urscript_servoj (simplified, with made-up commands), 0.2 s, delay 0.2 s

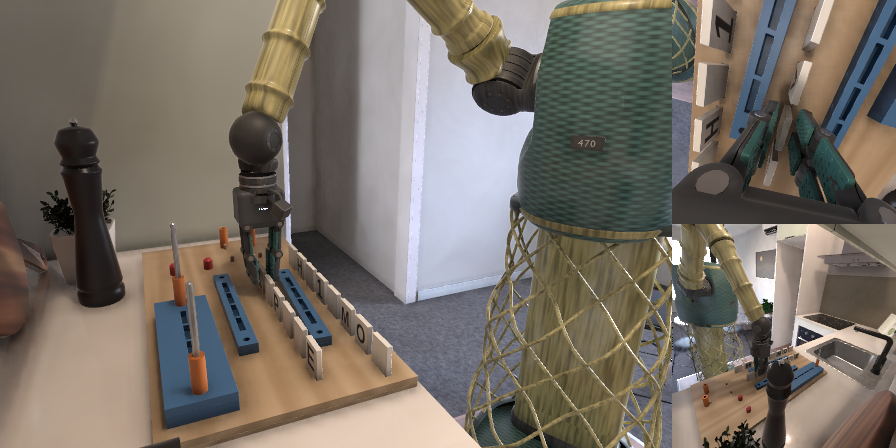R joints 134 20 -3 104 -24 -30 -57, 716 -396 59, 0 0 -100, 88 -48 0, 23. Torso joints 729. Base. Camera 1230 186 381, -74 -60 -30, -63 78 0
servoj([2.3384, 0.3485, -0.0502, 1.8169, -0.4174, -0.5175, -0.9982])
rq_move(202)
set_torso([0.729])
set_base([0.000, 0.000, 0.0000])

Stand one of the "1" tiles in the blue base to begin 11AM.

servoj([2.3372, 0.3493, -0.0500, 1.8163, -0.4175, -0.5174, -0.9987])
rq_move(254)
